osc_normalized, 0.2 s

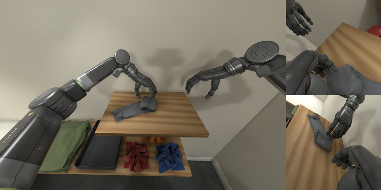R 450 -260 453, 5 13 -99, 34 93 14, 70, tips 14 4 124, 21 89 125, 4 89 126, -13 89 122, -27 89 109. L 493 -14 400, -1 -8 -100, 23 97 -8, 50, tips 15 -14 124, 21 -79 125, 4 -79 125, -12 -79 122, -28 -81 110. Base. Head 0 35. Camera 81 -2 707, 81 0 -58, 0 -100 0

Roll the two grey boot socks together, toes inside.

[0.000, -0.002, 0.000, 0.000, 0.000, 0.000, -0.46, 0.000, 0.000, 0.000, 0.000, 0.000, 0.000, 0.000, 0.000, 0.000, 0.000, 0.000, 0.000, 0.000, 0.000, 0.000, 0.000, 0.001, -0.065, 0.000, 0.000, 0.000, -0.03, 0.000, 0.000, 0.000, 0.000, 0.000, 0.000, 0.000, 0.000, 0.000, 0.000, 0.000, 0.000, 0.000, 0.000, 0.000, 0.000, 0.000, 0.000, 0.000, 0.000]
